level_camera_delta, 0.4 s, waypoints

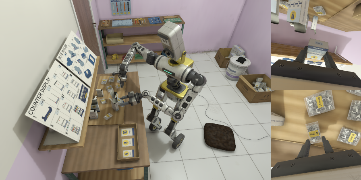R -183 1048 1174, -17 98 -6, -38 -1 92, 40. L -155 919 829, -97 18 -18, 18 0 -98, 51. Base. Camera 1104, -3 69 72, 100 4 0

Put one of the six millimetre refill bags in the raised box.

R491414437516427517497 L500500500500500500498 B500500500
